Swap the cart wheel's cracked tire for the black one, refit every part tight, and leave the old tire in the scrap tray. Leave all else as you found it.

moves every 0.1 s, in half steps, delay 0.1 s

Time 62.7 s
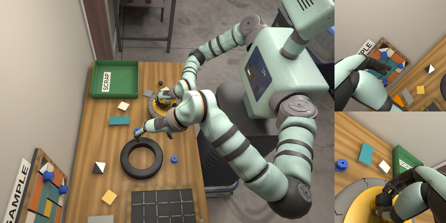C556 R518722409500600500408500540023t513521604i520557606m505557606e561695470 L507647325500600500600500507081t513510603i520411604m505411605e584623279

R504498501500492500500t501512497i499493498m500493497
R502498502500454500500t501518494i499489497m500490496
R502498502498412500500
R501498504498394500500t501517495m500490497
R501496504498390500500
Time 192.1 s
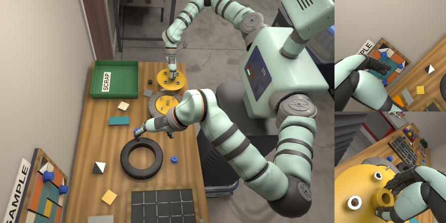C556 R529712451499600499507499400024t513520604i521558606m505556605e571642524 L507647325500600500600500507081t513510603i520411604m505411605e584623279

R511520582e535490520
R513524581i497486495
R511526580
R510528578
R512530576
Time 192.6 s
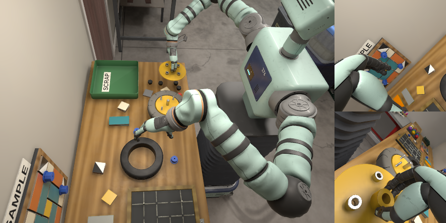C556 R531719474499600499507499400025t513520604i519558605m505556605e582641531 L507647326500600500600500507081t513510603i520411604m505411605e584623279

R513536574
R511540572
R510544568
R508550559
R506552546
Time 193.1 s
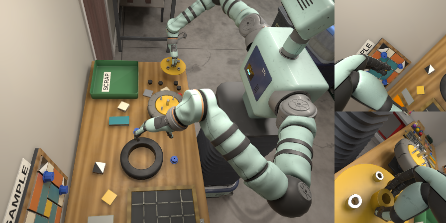C556 R534731495500600499507499400025t513520605i519558605m505556605e587645532 L507647326500600500600500507081t513510603i520411604m505411605e584623279

R507548534
R506542520
R505536507e495540493
R502528500e504538493
R502522498502500500500
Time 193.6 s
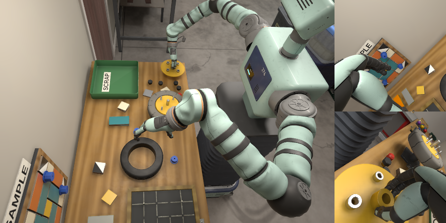C556 R535745504500600499507499400025t513520605i519558605m505556605e586655531 L507647326500600500600500507081t513510603i520411604m505411605e584623279

R502518498
R502520498
R502520498t501522493i499486496
R502518498
R502514498e499524494
